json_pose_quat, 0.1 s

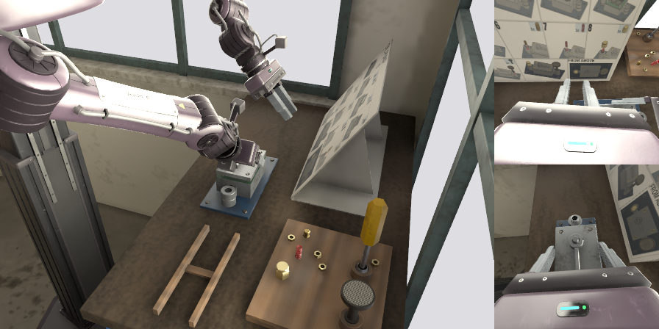R 324 257 896, -19 68 -71, 96 27 0, 85. L 369 391 976, 65 11 -75, 17 -99 0, 24. Base. Camera 788 -380 1463, -46 66 -60, 82 58 0
{"right": {"position": [0.324, 0.257, 0.896], "rotation": [0.302, -0.560, -0.736, -0.230], "gripper": 0.085}, "left": {"position": [0.369, 0.391, 0.976], "rotation": [0.030, -0.932, -0.080, -0.352], "gripper": 0.024}, "base": [0.000, 0.000, 0.000]}

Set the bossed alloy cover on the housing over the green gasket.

{"right": {"position": [0.324, 0.257, 0.892], "gripper": 0.075}, "left": {"position": [0.369, 0.390, 0.976]}}
